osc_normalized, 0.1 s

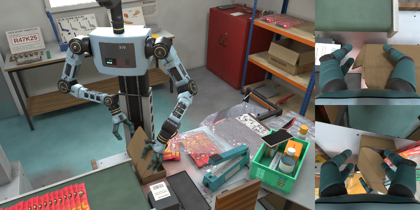R 248 35 114, 38 43 -82, -75 66 0, 70, tips 19 -43 131, 19 43 131, -19 43 131, -19 -43 131. L 457 225 135, 35 -46 -82, -81 -59 -2, 67, tips 18 42 131, 19 -41 131, -19 -42 131, -19 41 131. Base. Camera 1362 506 1114, -81 -19 -56, -20 98 -5

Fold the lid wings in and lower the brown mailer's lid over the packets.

[0.006, 0.009, -0.003, 0.000, 0.001, -0.014, -0.25, 0.000, 0.000, 0.000, 0.000, 0.000, 0.000, 0.000, 0.000, 0.000, 0.000, 0.000, 0.000, -0.011, -0.003, -0.003, 0.014, 0.005, 0.007, -0.20, 0.000, 0.000, 0.000, 0.000, 0.000, 0.000, 0.000, 0.000, 0.000, 0.000, 0.000, 0.000, 0.000, 0.000, 0.000]
